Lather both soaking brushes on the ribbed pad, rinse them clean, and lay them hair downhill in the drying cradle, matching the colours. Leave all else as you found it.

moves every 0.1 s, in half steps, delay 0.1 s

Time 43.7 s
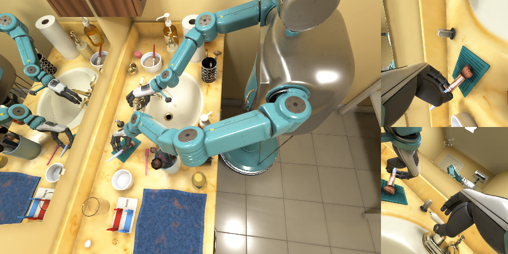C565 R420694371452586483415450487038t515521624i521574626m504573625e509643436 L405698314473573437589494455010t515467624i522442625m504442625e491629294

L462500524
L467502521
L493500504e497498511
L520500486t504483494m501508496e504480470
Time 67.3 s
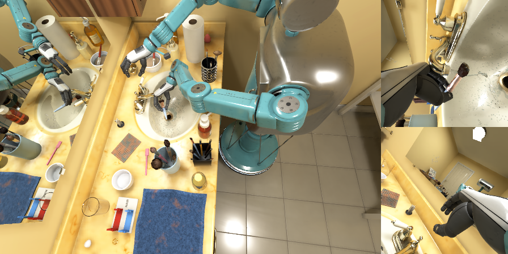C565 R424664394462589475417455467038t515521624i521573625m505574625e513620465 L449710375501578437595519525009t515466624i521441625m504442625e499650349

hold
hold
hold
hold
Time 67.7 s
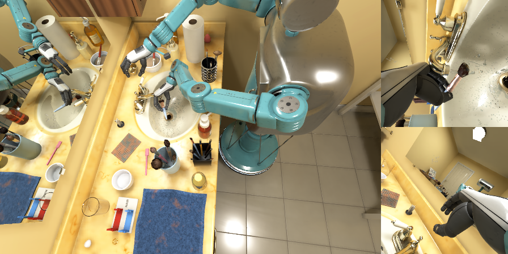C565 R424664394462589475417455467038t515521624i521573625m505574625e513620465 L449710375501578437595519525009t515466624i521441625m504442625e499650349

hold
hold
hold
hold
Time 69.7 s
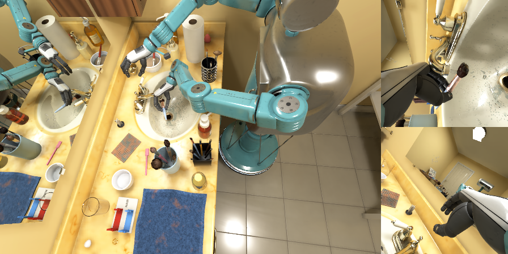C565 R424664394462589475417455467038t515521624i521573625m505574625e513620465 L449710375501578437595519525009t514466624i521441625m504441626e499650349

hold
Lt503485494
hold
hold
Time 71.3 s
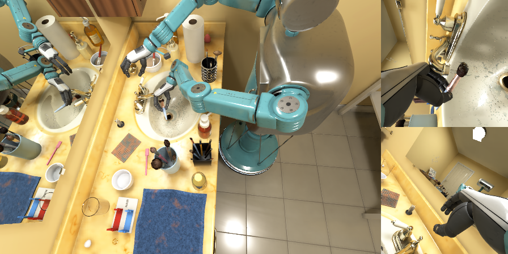C565 R424664394462589475417455467038t515521624i521573625m505574625e513620465 L449710375501578437595519525009t515466623i521441625m504442626e499650349

hold
Lt503485495m500504498
hold
hold
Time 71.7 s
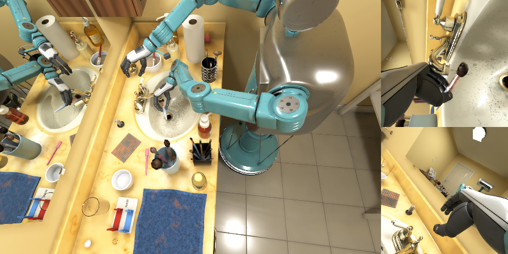C565 R424664394462589475417455467038t515521624i521573625m505574625e513620465 L449710375501578437595519525009t515466623i521441625m504442626e499650349

hold
hold
hold
hold
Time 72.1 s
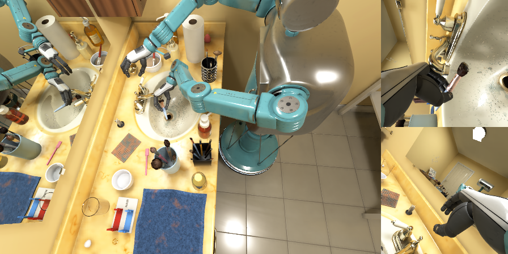C565 R424664394462589475417455467038t515521624i521573625m505574625e513620465 L449710375501578437595519525009t515466623i521442625m504442625e499650349

hold
hold
hold
hold
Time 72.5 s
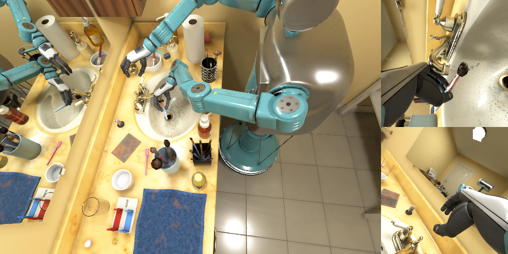C565 R424664394462589475417455467038t515521624i521573625m505574625e513620465 L449710375501578437595519525009t515466623i521442625m504442625e499650349

hold
hold
hold
hold
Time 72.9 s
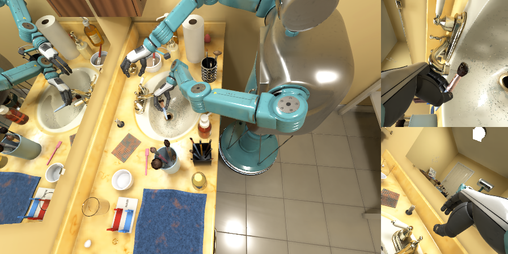C565 R424664394462589475417455467038t515521624i521573625m505574625e513620465 L449710375501578437595519525009t515466623i521442625m504442625e499650349

hold
hold
hold
hold
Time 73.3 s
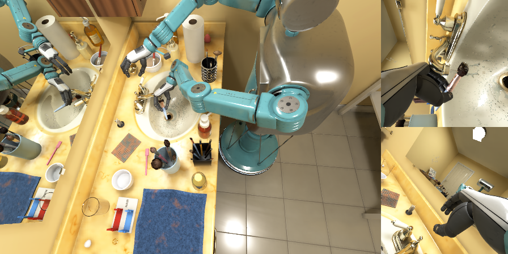C565 R424664394462589475417455467038t515521624i521573625m505574625e513620465 L449710375501578437595519525009t515466623i521442625m504442625e499650349

hold
hold
hold
hold
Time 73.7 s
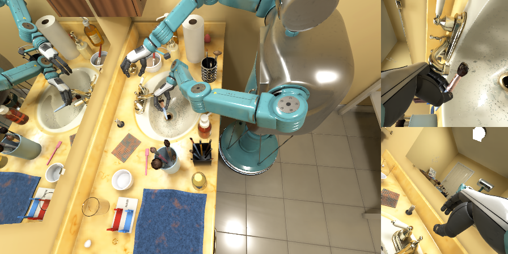C565 R424664394462589475417455467038t515521624i521573625m505574625e513620465 L449710375501578437595519525009t515466623i521442625m504442625e499650349

hold
hold
hold
hold
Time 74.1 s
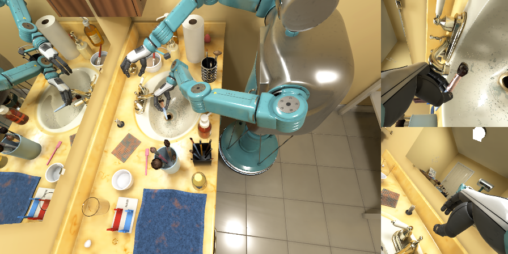C565 R424664394462589475417455467038t515521624i521573625m505574625e513620465 L449710375501578437595519525009t515466623i521442625m504442625e499650349

hold
hold
hold
hold
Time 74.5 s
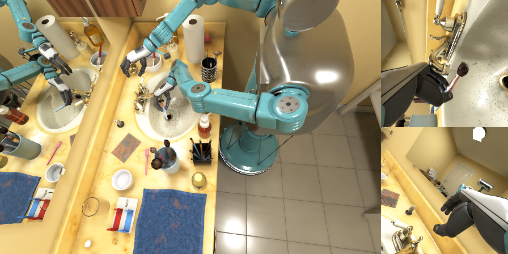C565 R424664394462589475417455467038t515521624i521573625m505574625e513620465 L449710375501578437595519525009t515466623i521442625m504442625e499650349

hold
hold
hold
hold
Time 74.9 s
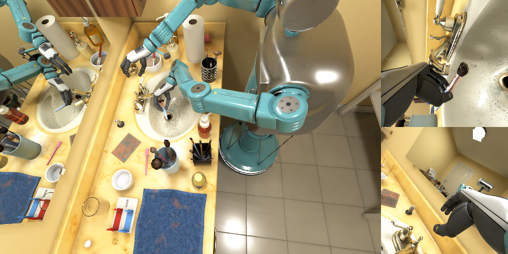C565 R424664394462589475417455467038t515521624i521573625m505574625e513620465 L449710375501578437595519525009t515466623i521442625m504442625e499650349

hold
hold
hold
hold
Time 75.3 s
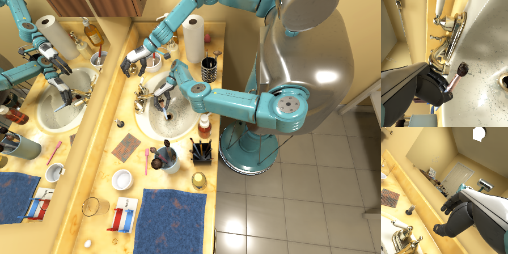C565 R424664394462589475417455467038t515521624i521573625m505574625e513620465 L449710375501578437595519525009t515466623i521442625m504442625e499650349

hold
hold
hold
hold
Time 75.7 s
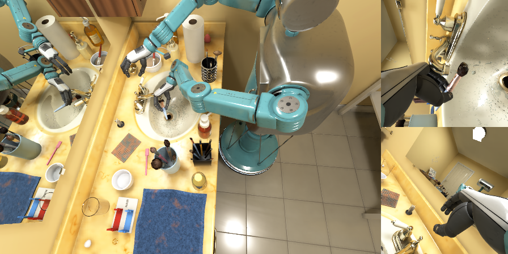C565 R424664394462589475417455467038t515521624i521573625m505574625e513620465 L449710375501578437595519525009t515466623i521442625m504442625e499650349

hold
L516494476500502497500
L524486448501506496500t502485496i500514494e462496414
L509478418506510492500e457486380
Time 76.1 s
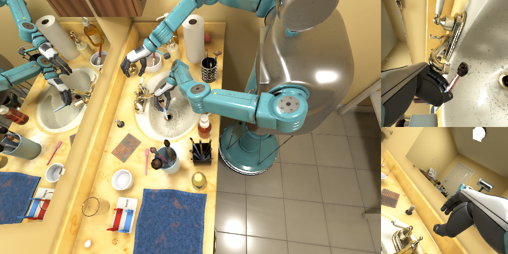C565 R424664394462589475417455467038t515521624i521573625m505574625e513620465 L450710373502578437595518525009t516466623i521442625m504442625e498650346

L489474398507514487500e461472367
L471472391507514484500
R500504497 L458472389507514484500
R504526479 L451472391509510489500
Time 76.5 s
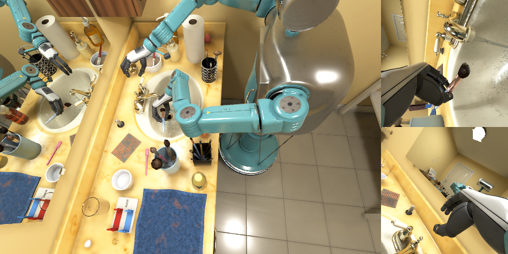C565 R424664394462589475417455467038t515521624i521573625m505574625e513620465 L449705354502580441598510516009t515467624i522443625m504442625e490645319

R510550459 L448472391510506490500e508464394
R512568446 L448474391510502490500e515466404
R513574442 L450474389509500492500e522478414
R513578442 L453474387507496496500
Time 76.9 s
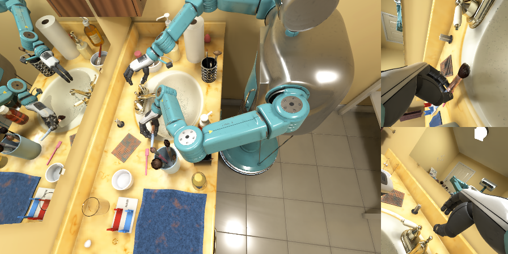C565 R425673387462589475417455467038t515521624i521574625m505574625e511628461 L439699330505584446599501511009t515467624i522443625m504442625e492638296

R509576443 L455474387509492497500
R502576451 L458476387508490500500
R493574459 L458476387507490501500
R483564472 L463478385506492503500
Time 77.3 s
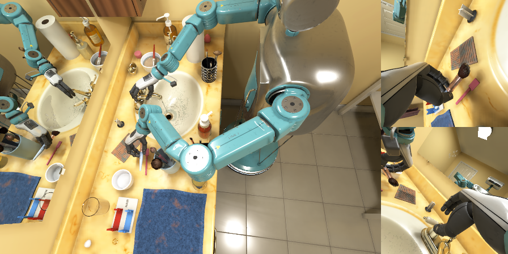C565 R427689375462589475417455467038t515521624i521574625m505574625e510642451 L429694306510587452599497516009t515467624i522443625m504442625e497635281

R475548483 L467478384506494503500e529484455
R472514497500502500500 L471480382503500506500t503483494i498512495e527484456
R472482505500506500500 L474482382500504506500
R472476500499514501500 L479486382496512507500
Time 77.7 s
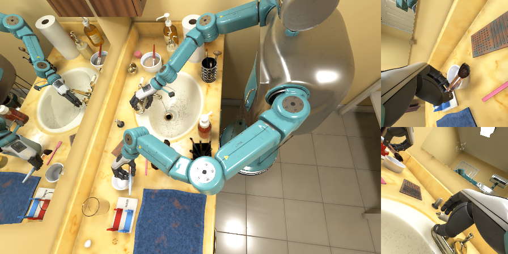C565 R422699371462589475417455467038t515521624i521574625m505574625e510648441 L422690282510589456598499519009t515467624i522443625m504442625e503632271

R473486487500522500500 L485490383493522510500
R475496480500524500500 L492500384489530511500
R473498484501524501500 L496512388489536511500
R473500490500522500500 L500528418490532510500
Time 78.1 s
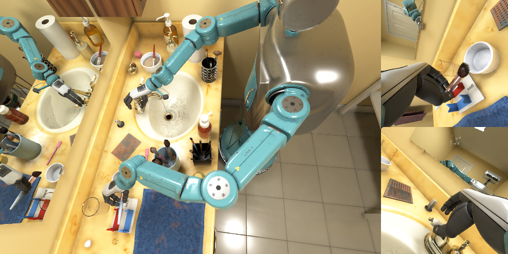C565 R416696370459589480413455478040t515518624i521574625m505574625e510647432 L418688256498587451600505505009t516466624i522442625m504442625e512632261

R476500493500518500500t501503500 L503538449493522507500
R487500496501512501500t501504500 L500528477494512503500
R496500499
hold
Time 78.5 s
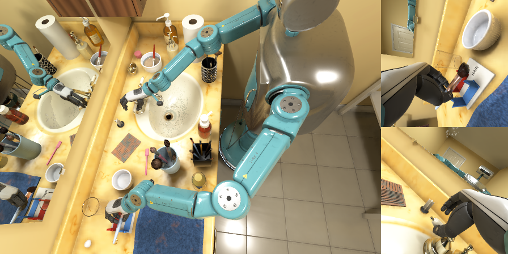C565 R412696368457589486411455490041t514518625i521574625m505574625e511647421 L418694243485584447599510487009t516466624i522442625m504442625e518635256

Rt501505499
Rt501506499
hold
Rt501507499
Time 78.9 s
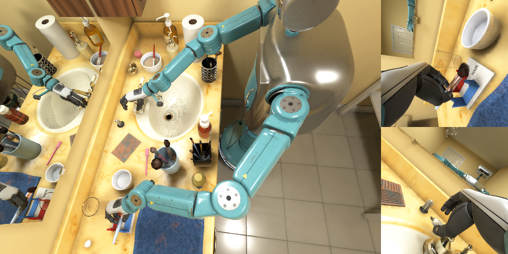C565 R412696368456589487411455490041t515518624i521574625m505574625e511648420 L418694243485583447599510487009t516466624i522442625m504442625e518635257

L499502501
Rt502507499
Rt502508499
hold
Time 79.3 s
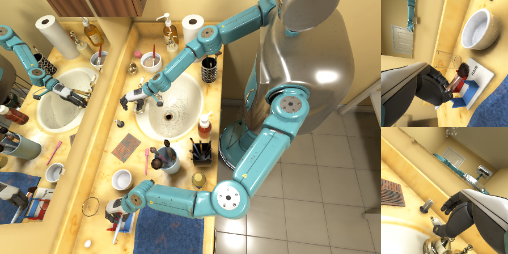C565 R412696368456589487411455490040t515518624i521574625m505574625e511648420 L418694244485583447599510487009t516466624i522442625m504442625e518635257

hold
R516510504t502508499 L499508501501498501500
R532514510500500497500t502509499 L500516503500494503500e496500504
R537488514501500496500t501505500 L501520504499494501500
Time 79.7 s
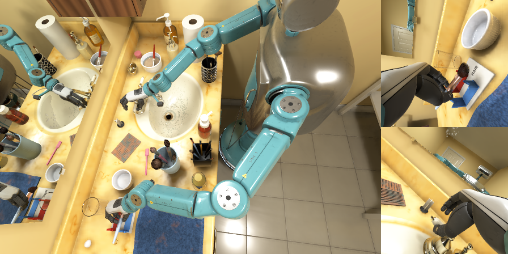C565 R413696368456589487411455490037t516522624i521574625m505574625e511648422 L418694244485584447599510488009t516466624i522442625m504442625e518635257

R531454520506500494500t499497501 L501518504499494501500
R514444543524502485500t499494501 L503518503
R498456569541504473500 L500516503
R492468595545506469500t499497500 L500514500
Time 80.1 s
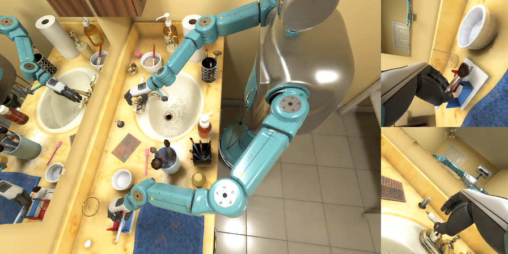C565 R419690374461592494409461488035t516523624i521574625m505574625e509643434 L418698244486583446599511492009t516466624i522442625m504442625e516636258

R495478612543506472500 L500514500
R504486623531508480500
R512490623517508489500e504478581
R518492623509510494500e512480598
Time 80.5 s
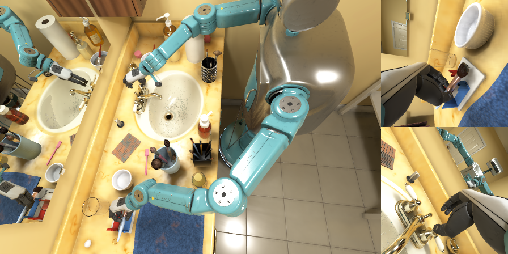C565 R419685398479595523403483484038t515521624i521574625m505574625e507634439 L418700245486583446599511491009t515466624i522442625m504442625e516637258

R522494625503512497500e521486601
R525496625501512496500e528490596
R525496625501514493500e529490584
R520498623504516487500e529490564
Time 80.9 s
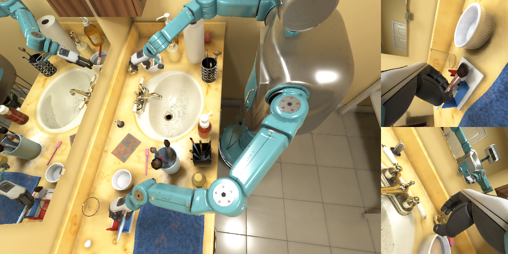C565 R424684425484595528401486491038t515521624i521574625m505574625e511631460 L418701245486583446599511491009t515466624i522442625m504442625e516637258

R519498622509518483500e521488544
R516506619511520477500e513490524
R515516612513518476500e506498511
R512528589510514482500e503506506
